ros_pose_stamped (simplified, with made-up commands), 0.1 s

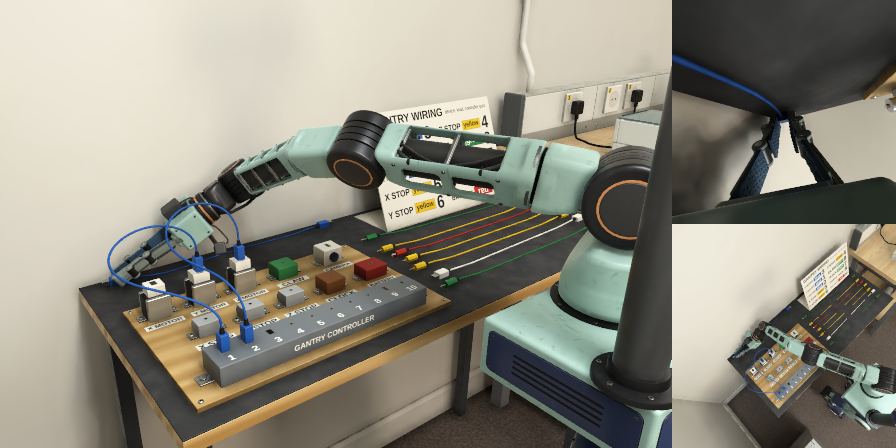R 733 439 23, 19 82 -54, -98 20 -4, 16. Base. Camera -309 676 514, 76 -53 -37, -58 -82 -1
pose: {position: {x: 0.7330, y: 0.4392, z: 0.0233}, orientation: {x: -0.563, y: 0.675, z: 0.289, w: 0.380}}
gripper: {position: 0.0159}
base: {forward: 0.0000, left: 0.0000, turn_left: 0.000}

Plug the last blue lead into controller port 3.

pose: {position: {x: 0.7295, y: 0.4339, z: 0.0676}, orientation: {x: -0.570, y: 0.668, z: 0.286, w: 0.383}}
gripper: {position: 0.0000}
base: {forward: 0.0001, left: 0.0001, turn_left: 0.000}
